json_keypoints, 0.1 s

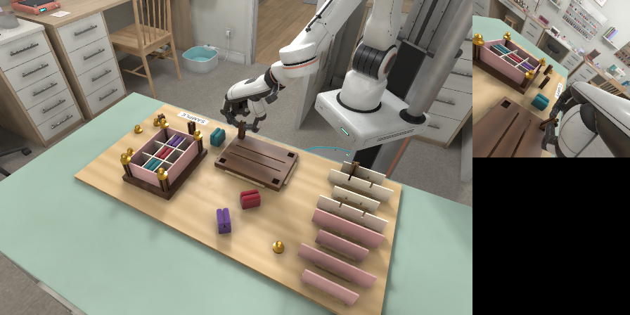R 587 82 65, 2 -1 -100, 64 -77 2, 3, tips 25 49 154, 26 83 156, 9 64 89, -14 61 80, -30 57 78. Camera 853 741 632, -25 -67 -70, -94 35 1
{"arm": {"points": [585.0, 83.7, 185.5, 580.1, 90.7, 65.2, 594.7, 73.2, 65.8], "thumb": [24.9, 49.3, 153.6], "index": [26.1, 82.7, 156.2], "middle": [9.3, 64.1, 88.9], "ring": [-14.1, 61.1, 80.2], "little": [-29.8, 56.9, 77.6]}}

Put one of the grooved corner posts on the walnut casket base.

{"arm": {"points": [585.3, 89.0, 180.9, 581.3, 91.2, 60.5, 594.0, 75.8, 61.5], "thumb": [25.6, 58.9, 149.8], "index": [27.5, 73.7, 151.6], "middle": [9.3, 64.1, 88.8], "ring": [-14.5, 60.6, 79.8], "little": [-28.7, 56.9, 78.2]}}
